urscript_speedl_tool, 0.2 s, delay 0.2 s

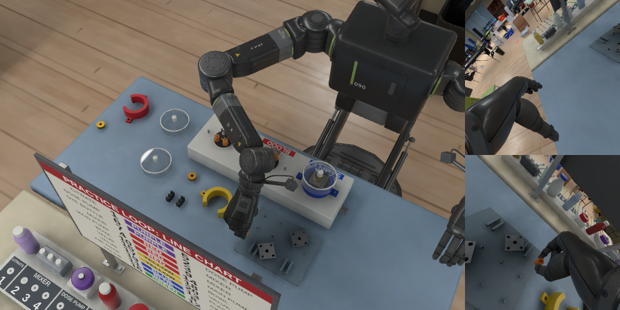R 36 1153 573, 0 100 0, -39 0 -92, 4, tips 14 33 124, 16 58 126, 6 44 65, -10 41 58, -21 41 52. L 517 1021 492, 0 100 0, 53 0 85, 96, tips 15 12 123, 21 -106 124, 4 -106 125, -13 -107 122, -28 -104 102. Base. Camera 1200, 0 81 59, 100 0 0

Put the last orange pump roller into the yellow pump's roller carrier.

speedl(in_tool([-0.062, -0.211, -0.069, 0.02, 0.02, -1.42]), a=5) # right
rq_move(255) # right
set_thumb([0.000, 0.000, 0.000]) # right
set_index([0.000, 0.000, 0.000]) # right
set_middle([0.000, 0.000, 0.000]) # right
set_ring([0.000, 0.000, 0.000]) # right
set_little([0.000, 0.000, 0.000]) # right
speedl(in_tool([0.000, 0.000, 0.000, 0.00, 0.00, 0.00]), a=5) # left
rq_move(0) # left
set_thumb([0.000, 0.000, 0.000]) # left
set_index([0.000, 0.000, 0.000]) # left
set_middle([0.000, 0.000, 0.000]) # left
set_ring([0.000, 0.000, 0.000]) # left
set_little([0.000, 0.000, 0.000]) # left
set_base([0.000, 0.000, 0.00])
